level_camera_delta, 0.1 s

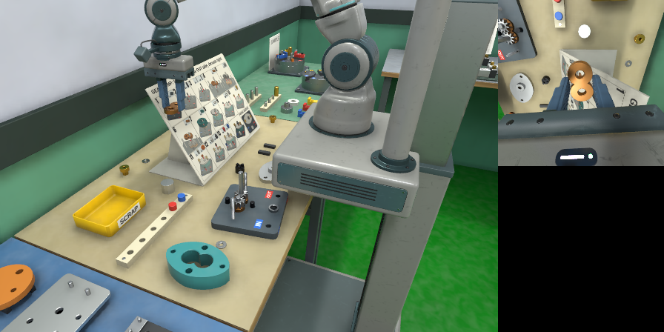R -193 315 814, 0 100 1, -95 -1 31, 34. Base. Camera 550, 0 52 85, 100 0 0

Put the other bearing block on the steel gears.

R508546454499496500491 B500500500
